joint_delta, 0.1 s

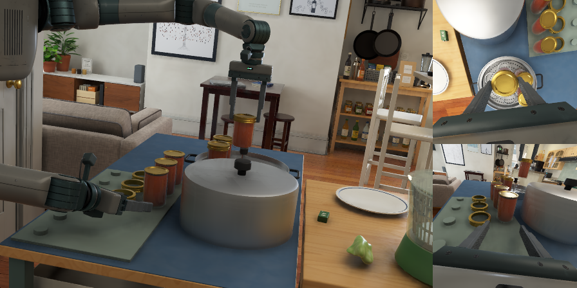R joints 47 26 -76 79 -53 39 -86, 580 84 41, -5 94 -35, 100 5 0, 86. L joints 106 58 -114 81 100 -81 -47, 644 505 234, 0 0 -100, -92 -39 0, 73. Torso joints 854. Base. Camera 1390 -833 535, -51 82 -25, 83 55 10

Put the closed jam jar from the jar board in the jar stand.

L469498499499490529503490 B500500500
